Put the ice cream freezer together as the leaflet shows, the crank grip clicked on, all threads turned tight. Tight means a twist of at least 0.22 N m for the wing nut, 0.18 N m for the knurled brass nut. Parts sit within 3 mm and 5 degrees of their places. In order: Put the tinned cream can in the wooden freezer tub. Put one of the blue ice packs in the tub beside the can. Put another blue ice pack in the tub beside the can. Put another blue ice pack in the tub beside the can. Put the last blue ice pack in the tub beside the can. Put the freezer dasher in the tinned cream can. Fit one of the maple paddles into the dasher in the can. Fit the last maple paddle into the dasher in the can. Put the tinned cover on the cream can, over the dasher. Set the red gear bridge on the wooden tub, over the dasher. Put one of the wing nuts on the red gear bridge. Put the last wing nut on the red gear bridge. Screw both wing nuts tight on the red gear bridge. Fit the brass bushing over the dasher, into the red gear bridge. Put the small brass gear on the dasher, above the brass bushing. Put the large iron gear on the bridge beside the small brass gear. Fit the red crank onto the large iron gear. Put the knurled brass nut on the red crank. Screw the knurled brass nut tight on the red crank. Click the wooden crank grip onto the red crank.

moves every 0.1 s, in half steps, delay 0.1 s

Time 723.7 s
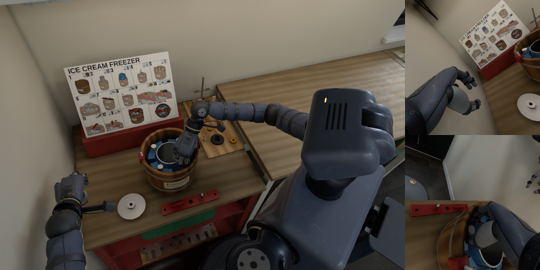C551 R500723399492600501462498408032t515523625i524571626m507570625r490540566l479539559e586686434 L422688345488594532531534411032t514476624i524430625m506429625r490460566l479461560e467646236

R502498506498500494500t500509498i500494499m500497499r500500499l500500499
R502496506498500494500t501514496i499492498m499494498r500500497l500500497
R501496504496500495500t501515496i499493498m499493498l501500497
Rt500496501i500503500m500501501r500500501l500500501
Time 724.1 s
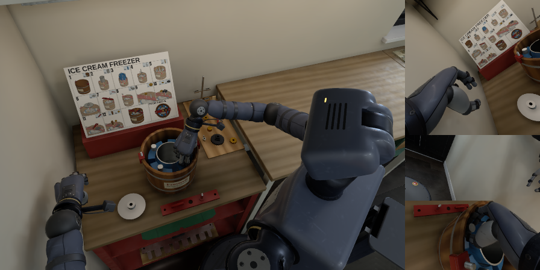C551 R500722400496600500462498408018t516532623i523564625m506566624r490540564l479539558e586685434 L422688345488594532531534411032t514476624i524430625m506429625r490460566l479461560e467646236

R500498500t499491502i501504501l500500502
Rt499490502i501504501
R500500500t500498501i500497501m500496501l500500501
Rt500501500i500495500m500496500
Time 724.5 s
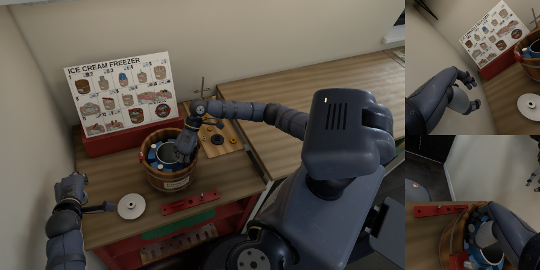C551 R500722400496600499462497408029t515524625i524568625m506568625r490540566l479539559e585685434 L422688345488594532531534411032t514476624i524430625m506429625r490460566l479461560e467646236

Ri500494500m500495500
Ri500494500m500495500
Ri500494500m500495500
Ri500494500m500495500
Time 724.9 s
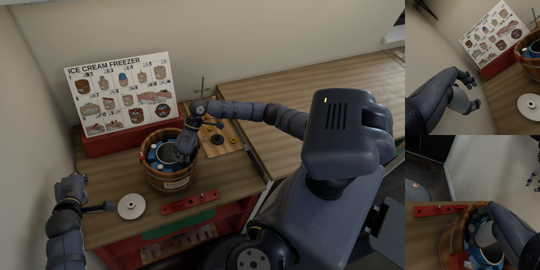C551 R500722400496600499462497408020t515526624i524561626m506561626r490540566l478539559e585685434 L422688345488594532531534411032t514476624i524430625m506429625r490460566l479461560e467646236

Rt500504499i499497499m500498499
Rt501510498i499496498m500497498r500501498l501501499
Rt501515496i498494497m500495497r500500497l501500497
Rt501515496i498493497m499493497l501500497
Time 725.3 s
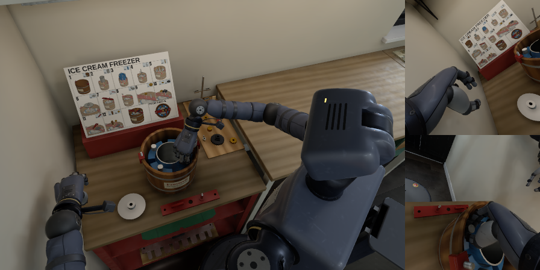C551 R500722400496600499462497408015t515529624i524559625m506560625r490540564l479539558e585685434 L422688345488594532531534411032t514476624i524430625m506429625r490460566l479461560e467646235

Ri498491497m499492497r500500497l501500497
Rr500500497l501500498
Rr500500497l500500498
Rr500500497l500500498
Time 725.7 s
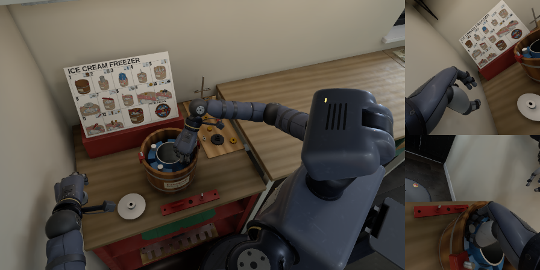C551 R500722400496600499462497408014t515529624i523558625m506559625r490540561l480539555e585685434 L422688345488594532531534411032t514476624i524430625m506429625r490460566l479461560e467646236

hold
Rr500501497l500501498
hold
hold
Rt501514496r499501499l500501499
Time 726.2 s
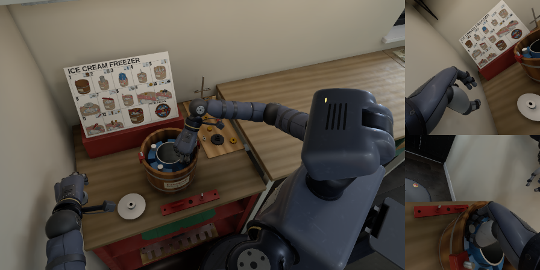C551 R500722400496600499462497408014t515529624i523558625m506559625r490541557l479541552e585685434 L422688345488594532531534411032t514476624i524430625m506429625r490460566l479461560e467646236

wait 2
R500494500r500501499l500501499
R499488498
R499484496500504500500
R499484492501506502500
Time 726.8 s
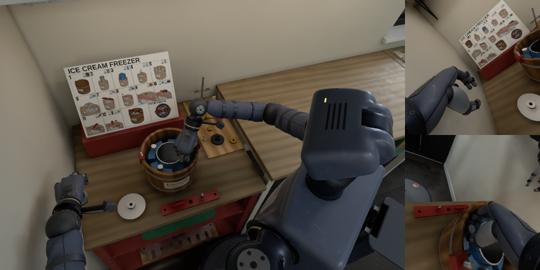C551 R500721400497600499462498408014t515529624i523558625m506559625r490542556l478542551e585685434 L422688345488594532531534411032t514476624i524430625m506429625r490460566l479461560e467646236

R499490490501508502500
R499494490501508502500
R498500494501506502500
R499506498
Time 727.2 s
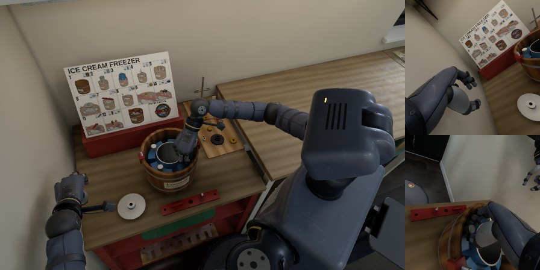C551 R500719398496600499457498410014t515529624i523558625m506559625r490542556l478542551e586685434 L422688345488594532531534411032t514476624i524430625m506429625r490460566l479461560e467646236

R500508500
R500508500
R501506497
R501504497
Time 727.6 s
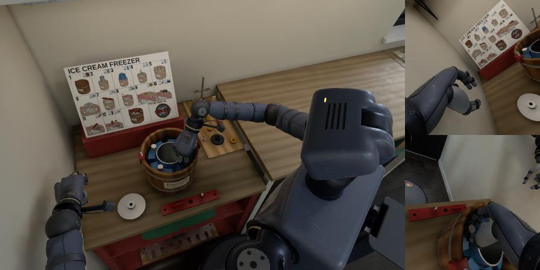C551 R500722398495600500456498410014t515529624i523558625m506559625r490542556l478542551e586686433 L422688345488594532531534411032t514476624i524430625m506429625r490460566l479461560e467646236

hold
R500500500
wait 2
R500502500t500507498i500496499m500496498
Rt501500500i500500501m500499500
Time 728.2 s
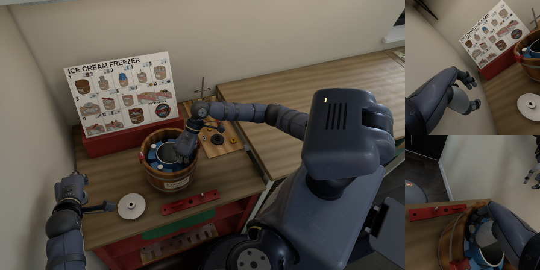C551 R500722398495600500456498410014t514529624i523558625m506559625r490542556l478542551e586686433 L422688345488594532531534411032t514476624i524430625m506429625r490460566l479461560e467646236

Rt500499500i500502500m500502500
Rt500498500i499503500m500503500
Rt500497500i500504499m500505500
Rt500495500i500509500m500509500r500499502l500499501
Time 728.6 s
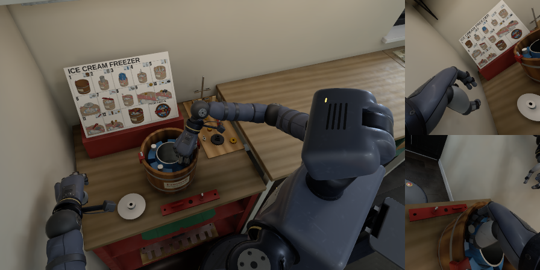C551 R500722398495600500456498410019t515526624i523559625m506560625r490542556l478542551e586686433 L422688345488594532531534411032t514476624i524430625m506429625r490460566l479461560e467646236

Rt500495500i500508500r500498506l501497503
Rt500498500i500506500r500500505l500499504
Rt500502500r500499503l500499503
Rr500500502l500501504
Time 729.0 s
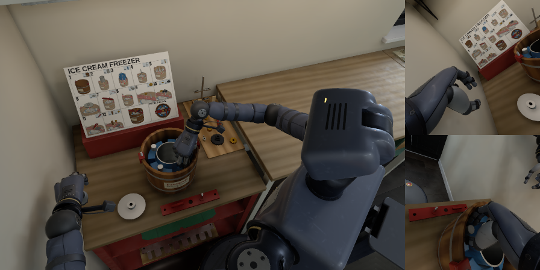C551 R500722398495600500456498410032t515521624i523568625m506569625r490541561l478540554e586686433 L422688345488594532531534411032t514476624i524430625m506429625r490460566l479461560e467646236

Rm501500500r500500502l501499504
Rr500500502l501499504
Rr500500502
Rr500500502
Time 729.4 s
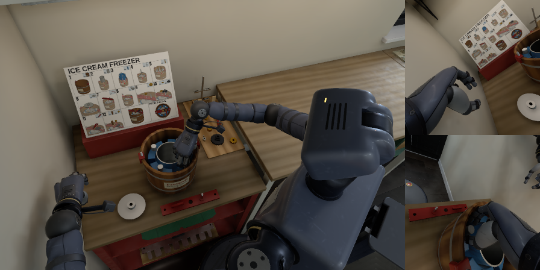C551 R500722398495600500456498410030t515524624i523569625m507569625r490540563l479539559e586686433 L422688345488594532531534411032t514476624i524430625m506429625r490460566l479461560e467646236

R500490500r500500502
R500474500r500500502
R500456500
R502446499
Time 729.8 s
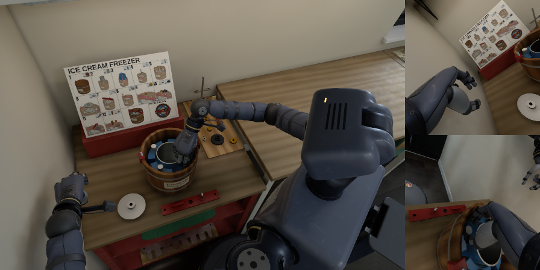C551 R500719398495600500456497410030t515524624i523569625m507569625r490540566l479539559e586685434 L422688345488594532531534411032t514476624i524430625m506429625r490460566l479461560e467646236

R500446500
R500456500
R500470500
hold
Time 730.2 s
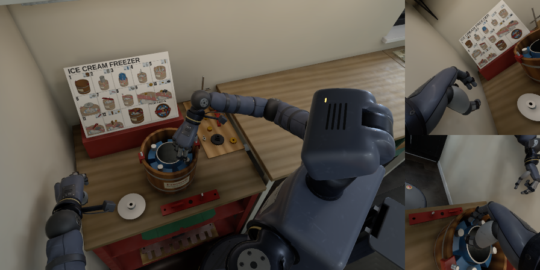C551 R500708398495600500456498410030t515524624i523569625m507569625r490540566l479539559e584681436 L422688345488594532531534411032t514476624i524430625m506429625r490460566l479461560e467646236

R500496500
hold
hold
R501520502499498498500
R503542503499496498500
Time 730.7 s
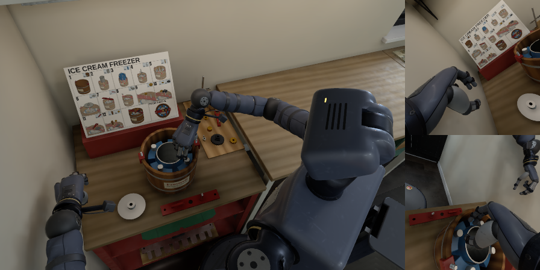C551 R500708398495600500456498410030t515524624i523569625m507569625r490540566l479539559e584681436 L422688345488594532531534411032t514476624i524430625m506429625r490460566l479461560e467646236

R504550505499496498500
R502548506
R501542502
R500536500
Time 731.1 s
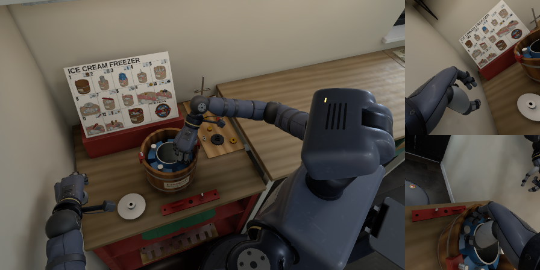C551 R500718399496600499458498409030t515524624i523569625m507569625r490540566l479539559e585684434 L422688345488594532531534411032t514476624i524430625m506429625r490460566l479461560e467646236

R500520500
hold
hold
R502500499t500505500i500496500m500495500
hold
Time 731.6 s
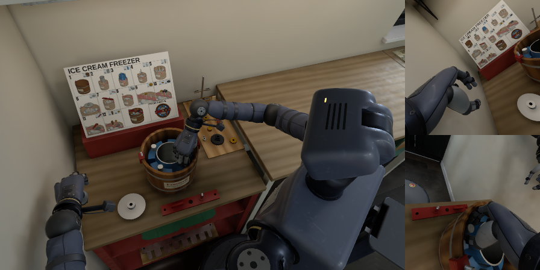C551 R500722399496600499458498409030t515524624i523569625m507569625r490540566l479539559e586686433 L422688345488594532531534411032t514476624i524430625m506429625r490460566l479461560e467646236

R501502502i500496500m500495500
Rt500504500i500496500m500495500
R500500500t500504500i500496500m500495500
Rt500504500i500496500m500495500
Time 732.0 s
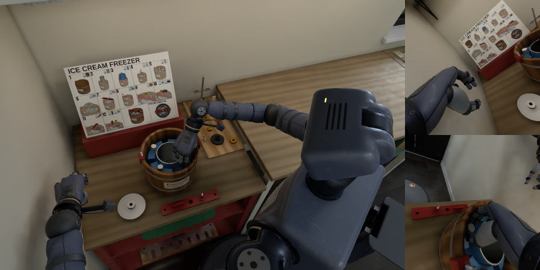C551 R500722399496600499458498409019t515529624i524563625m507562625r490540566l479539559e586686433 L422688345488594532531534411032t514476624i524430625m506429625r490460566l479461560e467646236

Rt500499500i500495500m499500500
Rt500502500i500499500m500499500
Rt501508498i500498499m500496498r500500499l500500499
Rt501514496i499496498m500494497r500500497l500500497
Rl501500497
Ri499495499m499494498r500500497
Rr500500497l501501497
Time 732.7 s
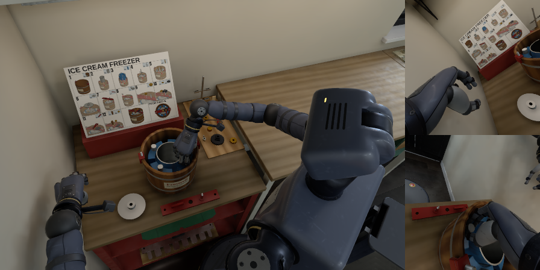C551 R500722399496600499458498409015t515531624i524561625m507561625r490540563l479539557e586686433 L422688345488594532531534411032t514476624i524430625m506429625r490460566l479461560e467646236

hold
Rr500500497
Ri499495498r500500497l500500498
hold
Rr500501497l500500498
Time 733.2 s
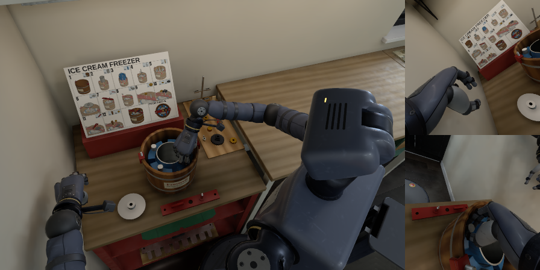C551 R500722399496600499458498409015t515531624i524561625m506560625r490540559l479540553e586686433 L422688345488594532531534411032t514476624i524430625m506429625r490460566l479461560e467646236

hold
hold
Rr499501499l500501499
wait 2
R499492498r500502499l500501500
R499486496
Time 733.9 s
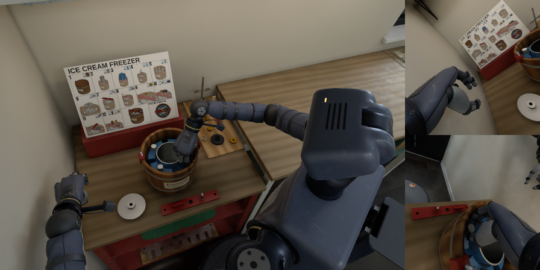C551 R500722399496600499458498409015t515531624i523561625m506560625r490542556l478541551e586686433 L422688345488594532531534411032t514476624i524430625m506429625r490460566l479461560e467646236

R496484495500502500500t501513497
R497486492501506502500t502514496i499494498m500493497
R498492494501508504500t502516496i499493498m500492497
R499500496t502516495
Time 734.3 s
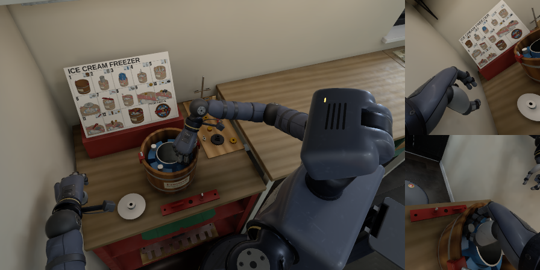C551 R500720397496600500455498411015t515531624i523561625m506560626r490543556l478542551e586686433 L422688345488594532531534411032t514476624i524430625m506429625r490460566l479461560e467646236

R500506500t501516495
R500510500i499492497m500492496
R502508499
R501506497
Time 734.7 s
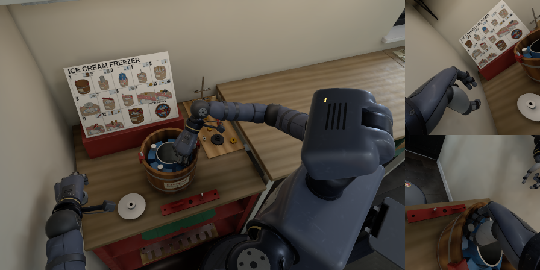C551 R499721397495600500454498411014t515531624i524561625m507560626r490543556l478542551e586687433 L422688345488594532531534411032t514476624i524430625m506429625r490460566l479461560e467646236

hold
hold
hold
R500504500t501512497i499495499m499494498
Rt500504499i500498499m500498499
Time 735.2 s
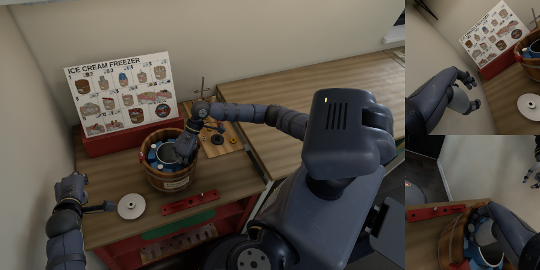C551 R499722397495600500454498411014t515531624i524560625m507560625r490543556l478542551e586687433 L422688345488594532531534411032t514476624i524430625m506429625r490460566l479461560e467646236

Rt500499500i500501500m500501500
R499502498t500498500i500502500m500503500
Rt500497500i500504500m500504500
Rt500497500i500505500m500505500
Rt500495499i500506500m500507500r500498503l501498502
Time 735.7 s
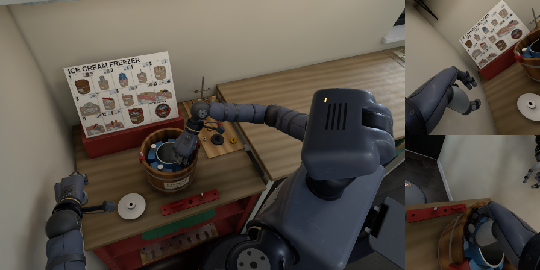C551 R499722397495600500454498411021t515527625i524563625m507563625r490543556l478542551e586687433 L422688345488594532531534411032t514476624i524430625m506429625r490460566l479461560e467646236

Rt500497500r500499503l501497503
Rr500498506l500498505
Rr500499503
Rl500500503
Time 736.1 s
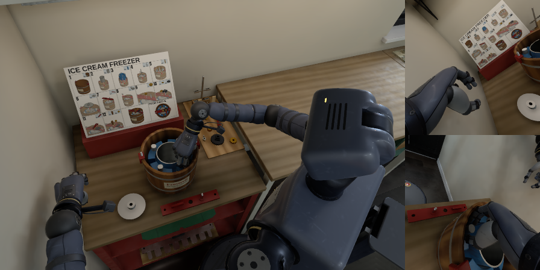C551 R499722397495600500454498411030t515524625i524568625m506569625r490541561l478539555e586687433 L422688345488594532531534411032t514476624i524430625m506429625r490460566l479461560e467646236

Rr500500502
Rl501500502
Rr500500502
R500496500r500500502l500500502
R500482500r500500502
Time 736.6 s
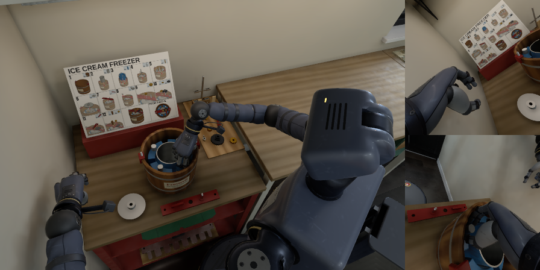C551 R499722397495600500454498411030t515524625i524569625m506569625r490541563l479539558e586687433 L422688345488594532531534411032t514476624i524430625m506429625r490460566l479461560e467646236

R500464500r500500502l500500501e496480512
R500450500
R502446499r500499501
R502452499
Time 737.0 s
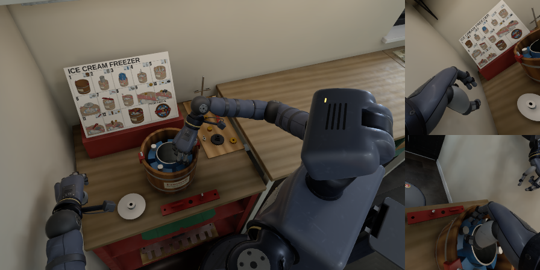C551 R499714397495600500454498411030t515524625i524569625m506569625r490541566l478539559e585684435 L422688345488594532531534411032t514476624i524430625m506429625r490460566l479461560e467646236

R500462500
R500478500
hold
hold
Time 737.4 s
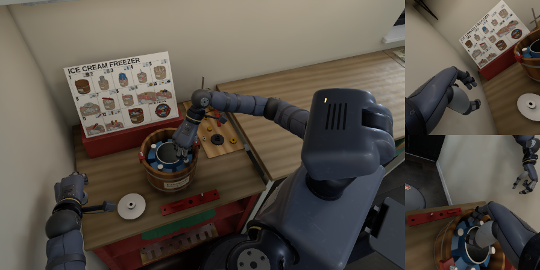C551 R499707397495600500454498411030t515524625i524569625m506569625r490540566l478539559e584681436 L422688345488594532531534411032t514476624i524430625m506429625r490460566l479461560e467646236

hold
R500520500499500498500
R501540502
R501550502499500498500
R501548504499500498500
